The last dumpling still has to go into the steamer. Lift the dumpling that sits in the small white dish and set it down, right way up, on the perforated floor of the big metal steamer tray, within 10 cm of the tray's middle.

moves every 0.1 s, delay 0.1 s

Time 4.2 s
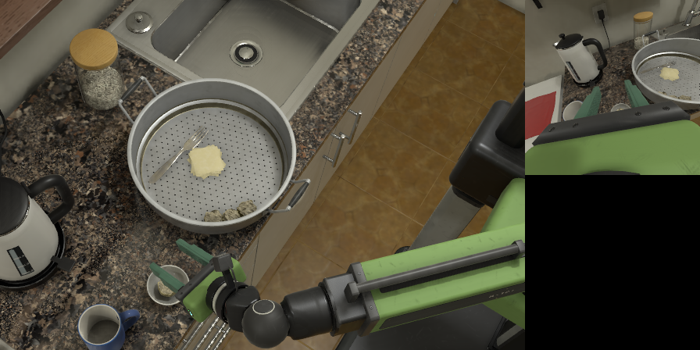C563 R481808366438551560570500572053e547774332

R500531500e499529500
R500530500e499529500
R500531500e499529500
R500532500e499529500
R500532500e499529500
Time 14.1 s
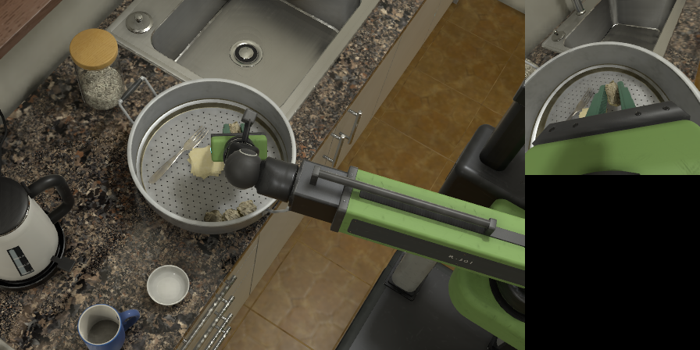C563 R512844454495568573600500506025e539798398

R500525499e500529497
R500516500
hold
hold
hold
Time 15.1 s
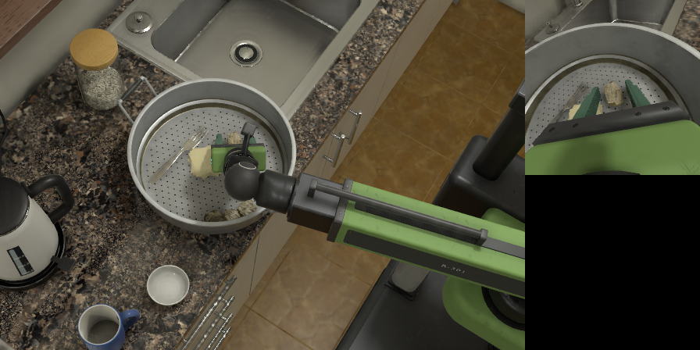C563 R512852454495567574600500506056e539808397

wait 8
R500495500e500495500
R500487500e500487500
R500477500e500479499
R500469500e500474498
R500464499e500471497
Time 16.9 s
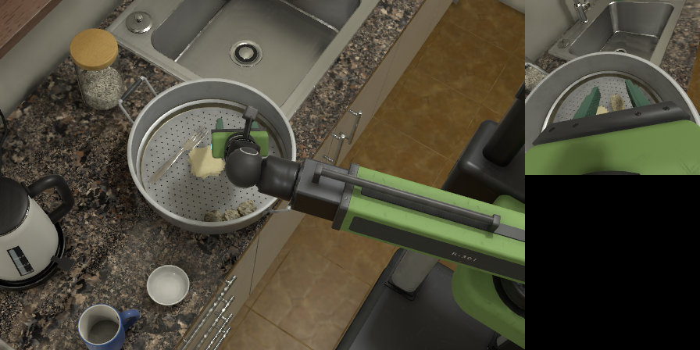C563 R512833454495565575600500506056e540789396

R500471500e499471501
R500477500e499474503
R500486500e499483502
hold
hold
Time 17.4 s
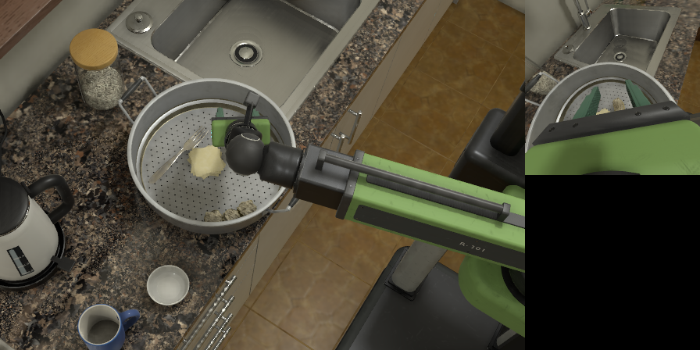C563 R513825454495567574600500506056e540781397

hold
hold
hold
hold
hold
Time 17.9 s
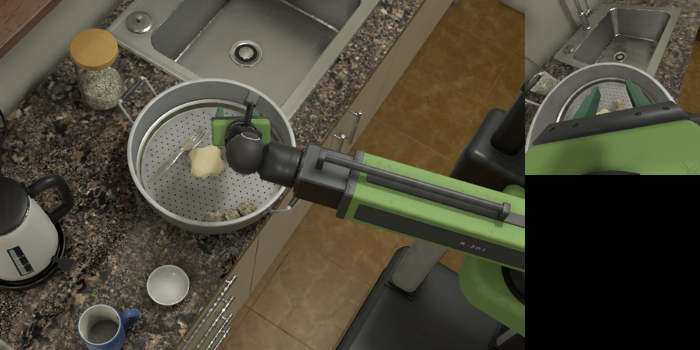C563 R513825454495567574600500506056e540780397

hold
hold
hold
hold
hold
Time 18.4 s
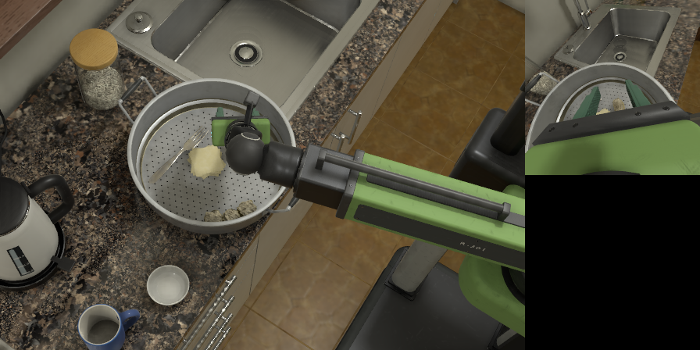C563 R513825454495567574600500506056e540780397

done
